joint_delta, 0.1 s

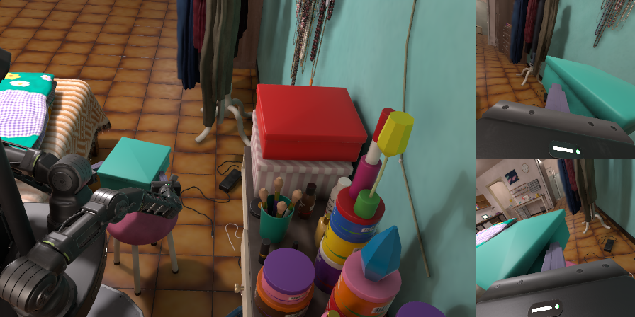R joints -63 102 -22 54 124 56 52, 303 523 706, -24 94 -26, 97 21 -14, 0. L joints -7 -76 -131 126 78 49 -11, 71 585 703, 65 75 -13, 76 -65 7, 0. Torso joints 448. Camera 487 -825 1982, 7 75 -65, 100 -2 8

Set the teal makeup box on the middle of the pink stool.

R490493508508497506498501 L500506508517503495495500 T472
